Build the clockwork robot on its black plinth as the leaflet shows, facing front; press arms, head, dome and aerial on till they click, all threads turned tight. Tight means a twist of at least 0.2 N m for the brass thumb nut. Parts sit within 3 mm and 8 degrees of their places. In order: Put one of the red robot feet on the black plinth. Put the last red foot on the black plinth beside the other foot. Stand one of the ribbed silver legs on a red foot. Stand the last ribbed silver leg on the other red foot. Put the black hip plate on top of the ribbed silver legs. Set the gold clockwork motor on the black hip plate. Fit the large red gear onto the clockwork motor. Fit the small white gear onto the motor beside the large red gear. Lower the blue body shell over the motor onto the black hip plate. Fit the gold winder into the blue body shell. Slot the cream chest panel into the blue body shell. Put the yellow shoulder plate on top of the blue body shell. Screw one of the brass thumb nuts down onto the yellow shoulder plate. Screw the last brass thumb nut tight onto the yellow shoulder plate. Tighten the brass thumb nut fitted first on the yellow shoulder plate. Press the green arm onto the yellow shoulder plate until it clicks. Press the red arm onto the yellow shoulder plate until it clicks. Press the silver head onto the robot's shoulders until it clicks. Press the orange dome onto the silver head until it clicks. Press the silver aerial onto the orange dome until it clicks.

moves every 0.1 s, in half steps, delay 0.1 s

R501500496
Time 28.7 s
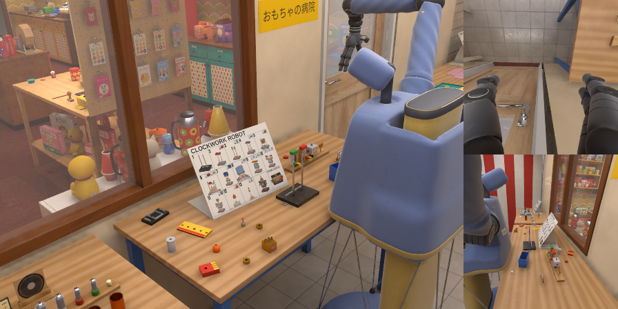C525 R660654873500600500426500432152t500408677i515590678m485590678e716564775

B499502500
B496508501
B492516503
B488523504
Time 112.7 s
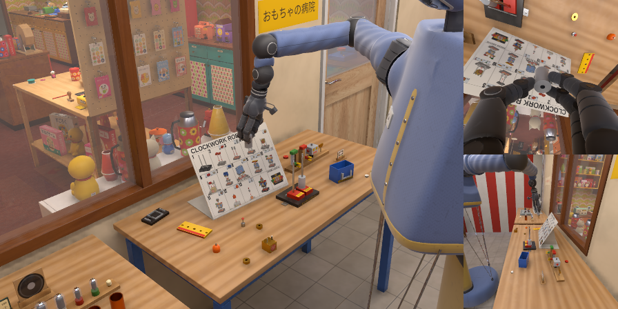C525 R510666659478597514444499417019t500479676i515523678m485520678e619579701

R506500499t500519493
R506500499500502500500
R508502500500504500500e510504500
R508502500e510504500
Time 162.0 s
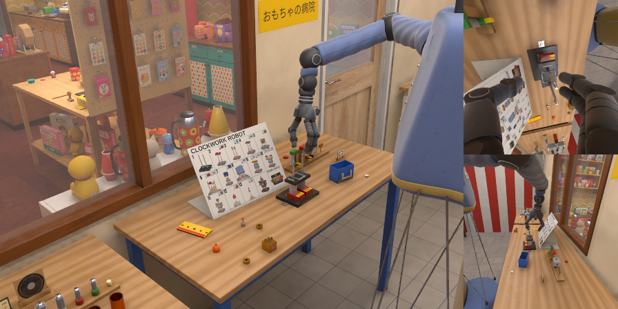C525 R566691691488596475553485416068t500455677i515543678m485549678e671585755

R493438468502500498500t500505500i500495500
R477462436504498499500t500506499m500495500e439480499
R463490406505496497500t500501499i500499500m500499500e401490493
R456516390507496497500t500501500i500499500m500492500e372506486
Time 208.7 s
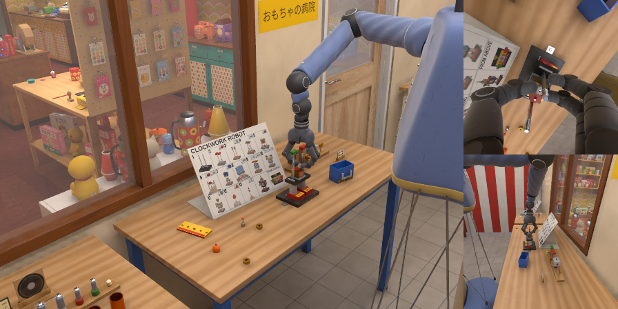C525 R564712678500600501592500460013t500483659i515522666m485515660e628579748

hold
hold
hold
Rt500501500i500502501m500499500
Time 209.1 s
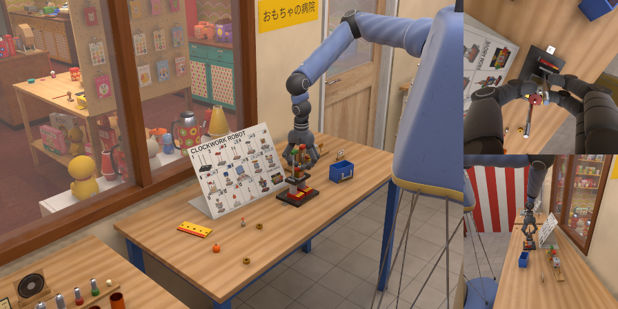C525 R563712678500600501592500460013t500483659i515522666m485515660e628580748

Rt500501500i500499500m500499500
Rt500498500i500501500m500502500
Rt500497500i500503500m500503500
Rt500495499i500505499m500504499
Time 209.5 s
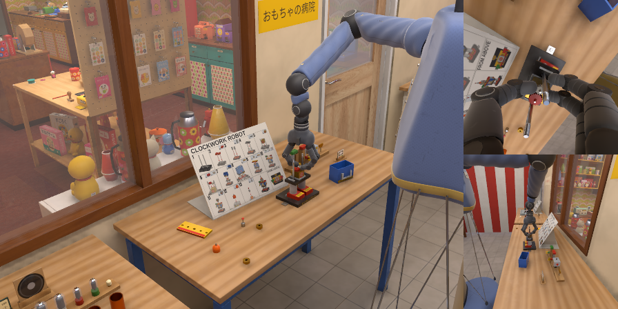C525 R563712678500600501592500460015t500482659i515523666m485516660e628580748

Rt500492500i500508498m500508500
Rt500491500i500506496m500510500
Ri500503496
Ri500499497
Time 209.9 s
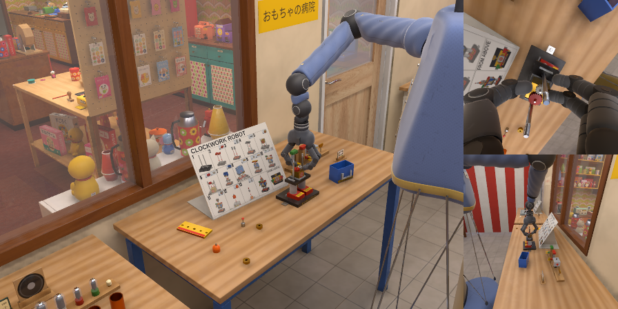C525 R563712678500600501592500460033t500472659i515530662m485526660e628580748

Ri500498498
hold
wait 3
R502478498t500493501i500508502m500508502
R504456499500502500500t500489508i500516514m500517515
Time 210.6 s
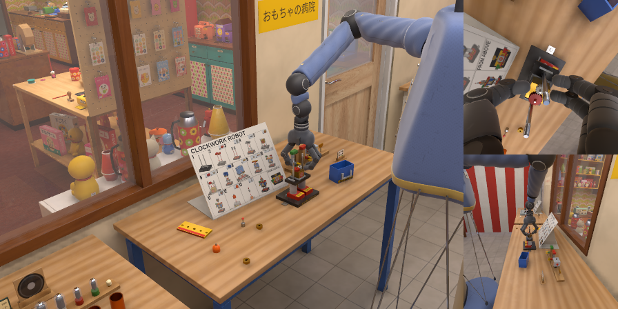C525 R564711678501600501592500460035t500470659i515528661m485528660e628579748

R514450503500504500500t500484516i500511513m500511514
R526456512500508500500e537468510
R553476530500516500500t500494507i500504504m500504504
R578498548500524500500t500496502i500504503
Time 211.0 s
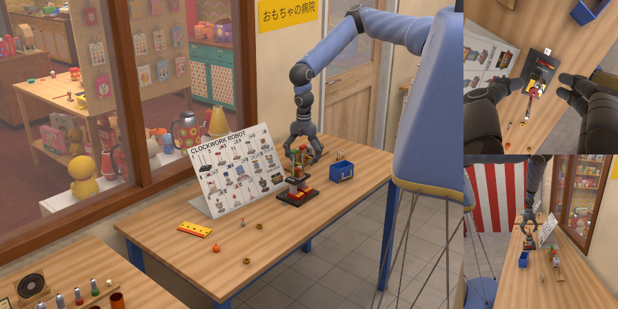C525 R568701681500600501589501455065t500454675i515542674m485541674e638573751

R594514557500530500500t500500499
R598522558500536500500e635514521
R600524559498538500500
R597524560500538500500
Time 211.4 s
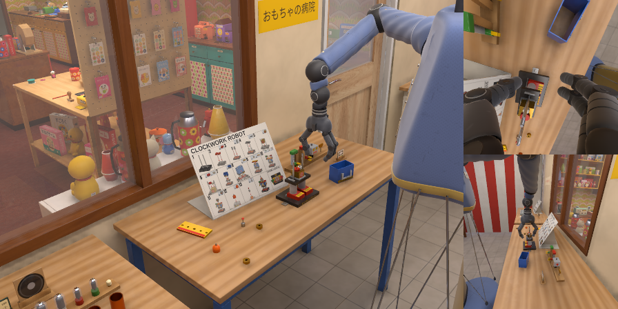C525 R586704692500600501578501437070t500453675i515546676m485545676e660576755

R596528558500536500500
R585526551500530500500
R569532540500522500500
R551534529500516500500
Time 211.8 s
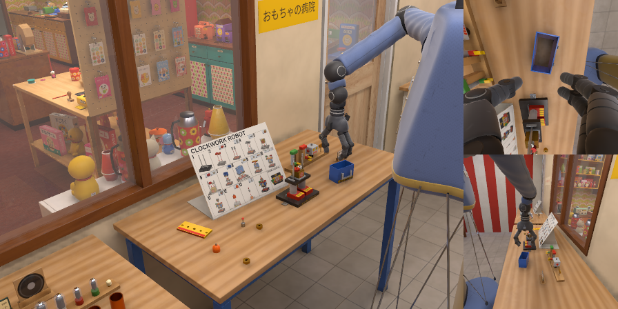C525 R609710706500600500557500418069t500453675i515546676m485545676e695580754

R531532517500510498500
R517526508502506498500
R506514501502504500500
R502506498
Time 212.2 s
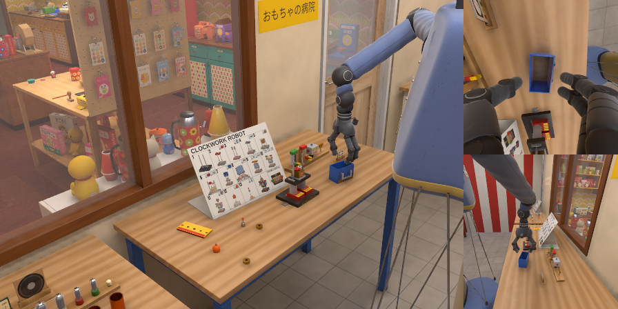C525 R615716709500600500551500414069t500453675i515546676m485545676e699582753

hold
R501500496
hold
hold
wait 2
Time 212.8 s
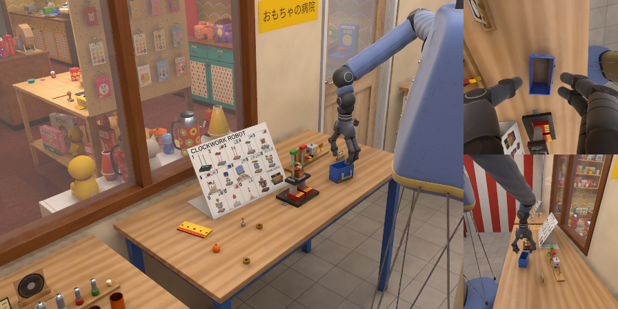C525 R615717710500600500550500413069t500453675i515546676m485545676e699582753

R500518498
R500538498
R498548498500498500500
R498548498
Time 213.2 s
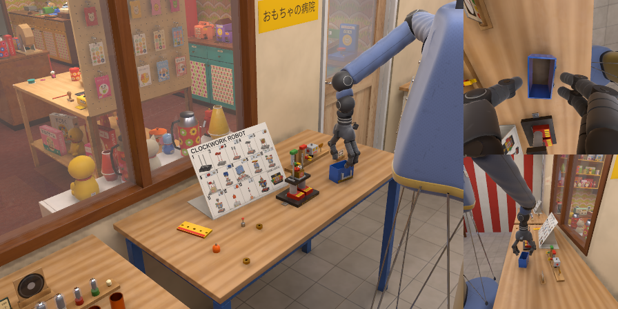C525 R615723710500600500550500414069t500453675i515546676m485545676e697583753

R500536498
R502524498
R501512496
hold
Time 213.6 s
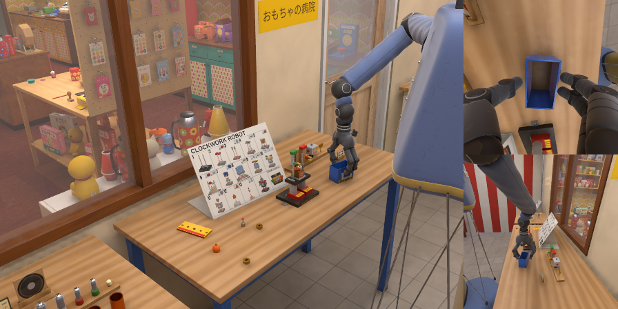C525 R615730710500600500551500414069t500453675i515546676m485545676e694586753

hold
hold
Rt500505493i500495493m500495493
hold
Rt500505492i500496492m500496492
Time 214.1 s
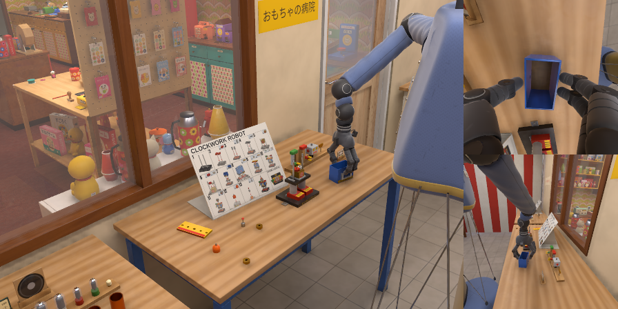C525 R615730710500600500551500414062t500457671i515542673m485542673e694586753

Rt500503494i500496493m500496493
Ri500496493m500496493
Rt500501497i500495493m500496493
Rt500499503i500500501m500500501
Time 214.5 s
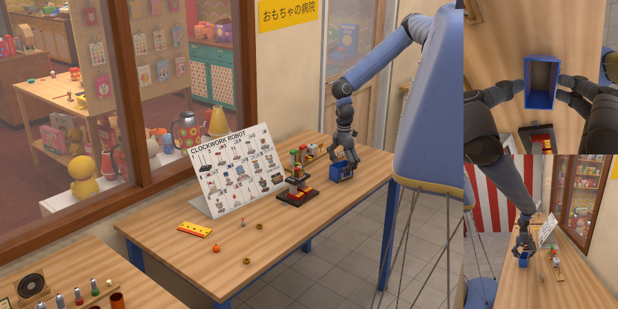C525 R615730710500600500551500414053t500460664i515536663m485536662e694586753

Rt500502504i500499502m500499502
Rt500508503i500496502m500496502
Rt500510499i500492498m500492498
Ri500493498m500493498
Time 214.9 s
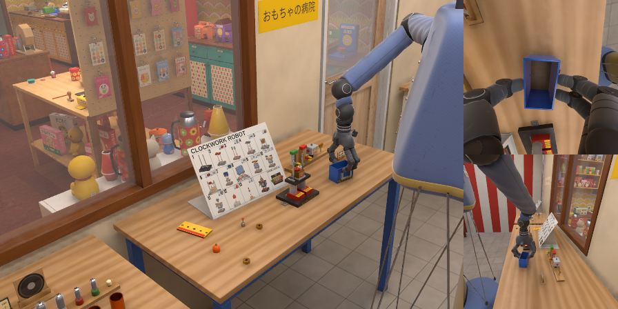C525 R615730710500600500551500414051t500462668i515536665m485536665e694586753

Rt500510495i500491495m500492495
Ri500492495
Rt500510495
Ri500494498
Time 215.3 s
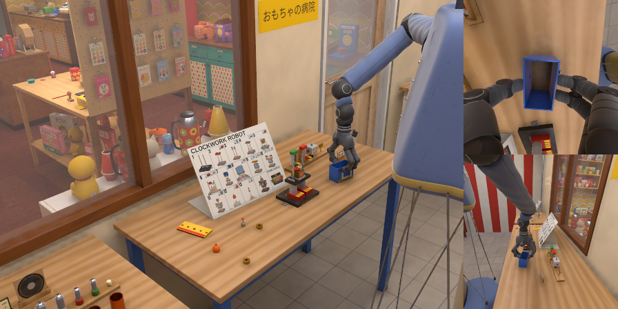C525 R615730710500600500551500414051t500461666i515535662m485535662e694586753

R502486498
R502460498
R494430489500498500500e518474500
R482406471500496500500e502468502
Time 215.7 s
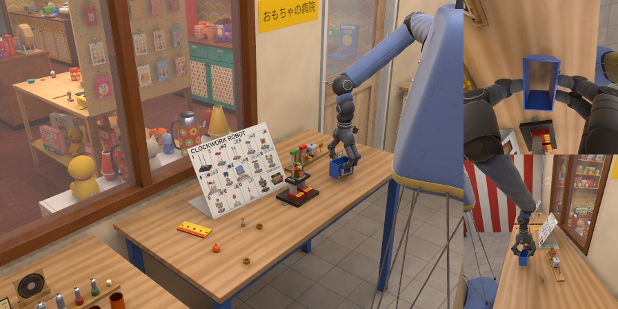C525 R614721709500600500551500414051t500461665i515535662m485535662e697583753

R467396452500494500500
R456402431500492498500
R446412419500490498500
R439418413500488498500e381466509
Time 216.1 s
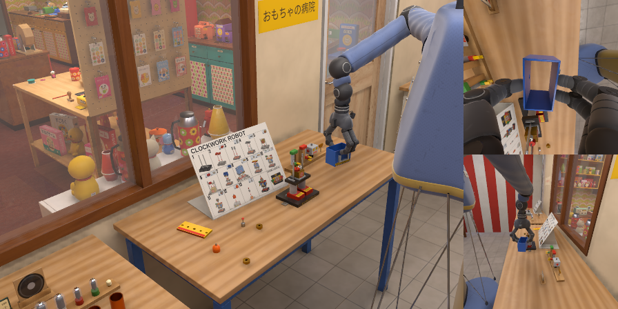C525 R605700696499600500556501417051t500461665i515535662m485535662e686578755

R436422410500488498500
R428424415500488498500
R420426425500488498500e365450489
R407426439500488498500e371444482
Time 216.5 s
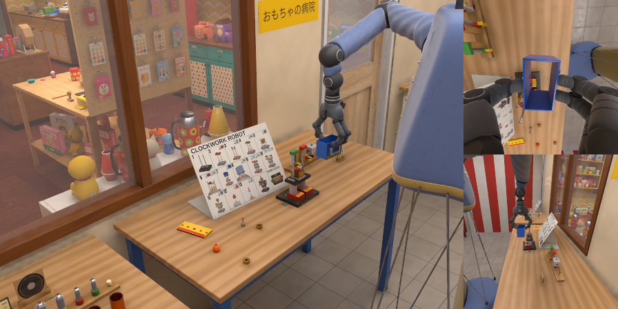C525 R589682678499600501564501423051t500461665i515535662m485535662e656568754

R401436458500490498500m500494499e390446478
R398450482498492500500e412428471
R409476497498494500500e431418471
R428508501500494500500e440454475
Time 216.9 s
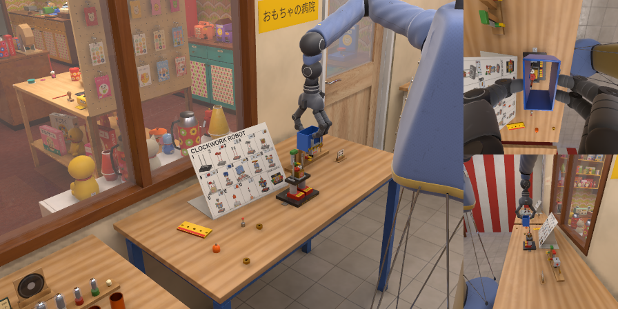C525 R569672674500600500568500427051t500461665i515535662m485535662e638557750

R453530500e458502487
R480536500500498502500e484522499
R496528499e498516502
R501514496
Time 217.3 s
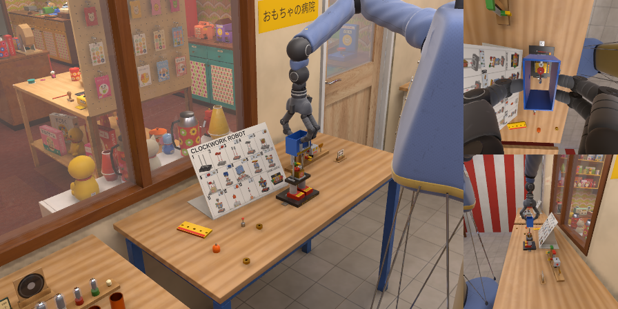C525 R560678674501600500570499429051t500461665i515535662m485535662e628553746

hold
hold
hold
hold
hold
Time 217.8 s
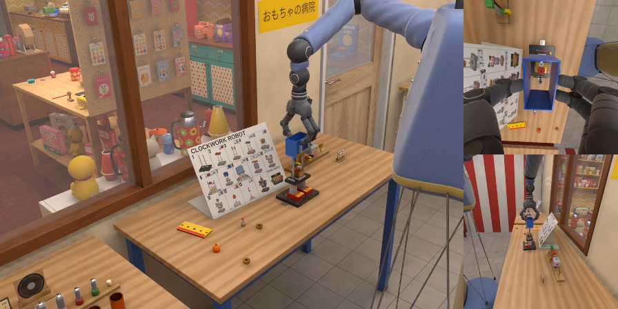C525 R560679674500600500570500429051t500462665i515535662m485535662e628554746

hold
R501522496
R501546494
R501564494
R501572494e484544499
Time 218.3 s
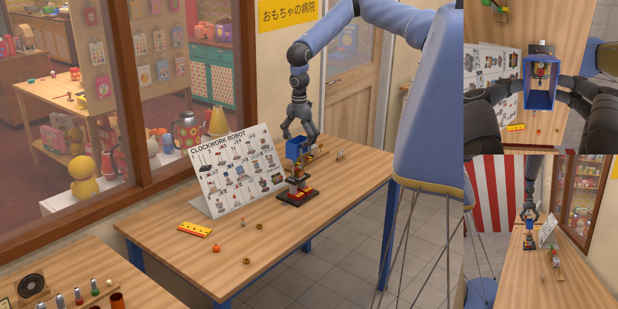C525 R560684674500600500570500429051t500462665i515535662m485535662e626557746

R501572494e486542499
R501566496502500502500e490540500
R500550498e496532501
R501534496e500522502
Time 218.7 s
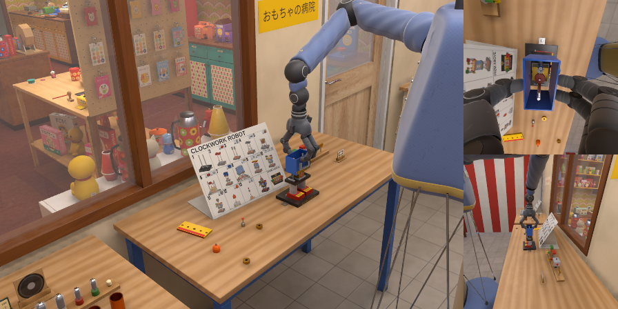C525 R560701674500600501570500429051t500462665i515535662m485535662e622568745

R501518496500500502500e500512500
R501512496e500506500
R501512496
R501514496
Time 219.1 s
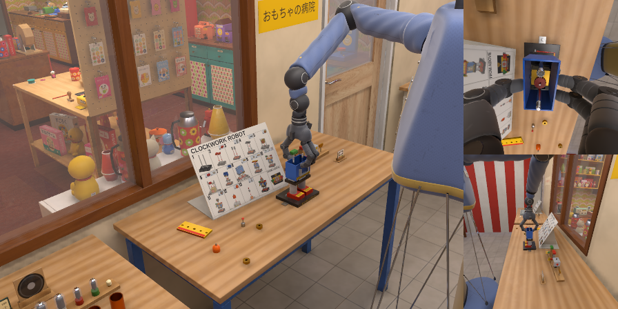C525 R560705673500600501570501429051t500462665i515535662m485535662e621570745

R500510498
hold
hold
R500500498
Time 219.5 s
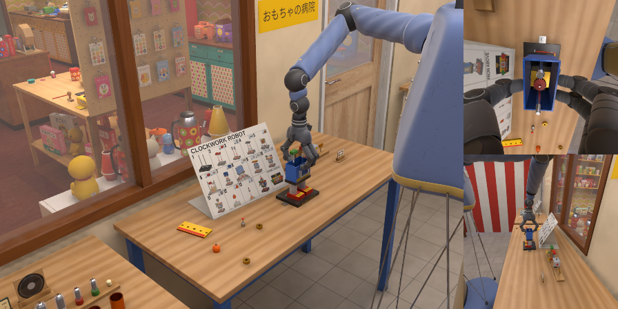C525 R560707674500600500570501429051t500462665i515535662m485535662e621571745

Rt500511496i500494499
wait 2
Rt500508498i500495499m500495499
R501502496t500504499i500498500m500498500
Rt500499501i500500501m500500501
Rt500498502i500502503m500502503
Rt500497505i500503505m500503505
Rt500497506i500502505m500502505
Rt500492510i500509513m500510514
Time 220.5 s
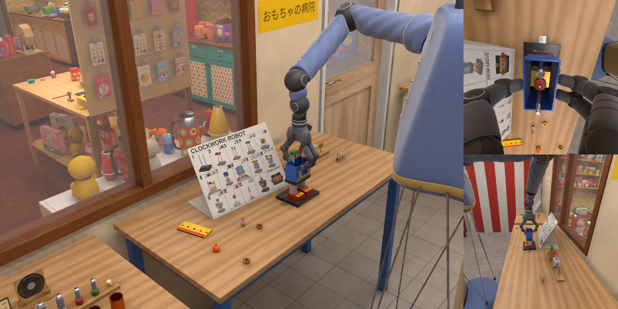C525 R560707673500600500570501429057t500458669i515538667m485538666e621571745

Rt500488507i500512510m500516513
Ri500511507m500516512
R500512498t500495500m500517507
Rm500503500
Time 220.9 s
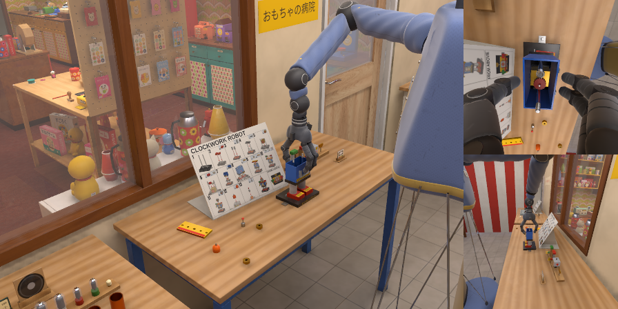C525 R560707673500600500570500429081t500447677i515550677m485552679e621571745

Rm500498498
Ri500501500m500496498
hold
hold
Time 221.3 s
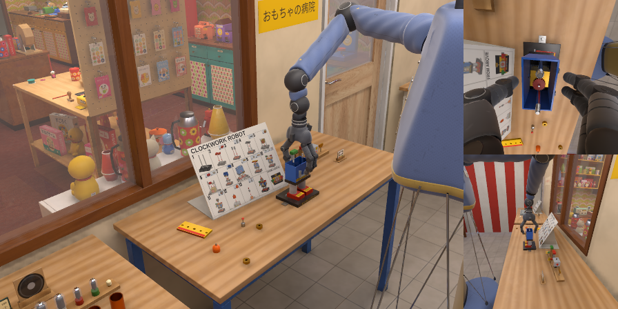C525 R560707673499600501570501429084t500446677i515553678m485553678e621571745

hold
R500476498t500506499i500493499m500494499
R502450498t500512492i500488491m500488492
R508436508498500502500t500512490i500488490m500488490
R518438520495500503500t500511486i500487484m500487484e565460520
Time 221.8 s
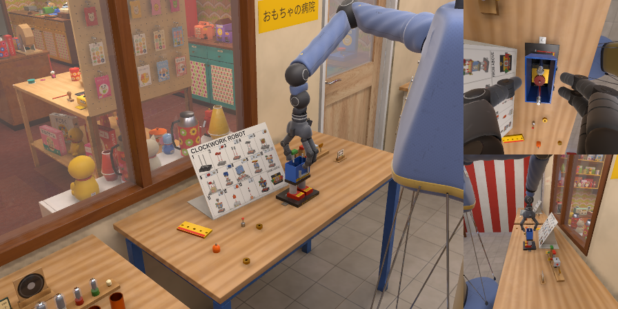C525 R560700674499600500570501429065t500455672i515543673m485543674e623568746

R534460542494500507500t500511488i500489489m500489488e596466527
R546484559492500508500i500490493m500490493e632490535
R553500569490500510500t500505497i500491498m500491498e654514534
R553510569487500512500t500503500i500488500m500488500e660528525
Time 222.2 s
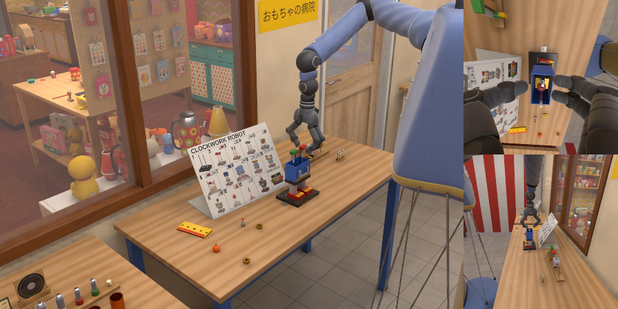C525 R570692686492599494570501428037t500468658i515528660m485528660e652563753

R551516566487500512500t500503500i500495500m500495500e656530516
R551520566487500512500t500505500i500495500m500495500
R551524566487500514500t500505500i500497500m500496500
R551526568486500515500t500504500
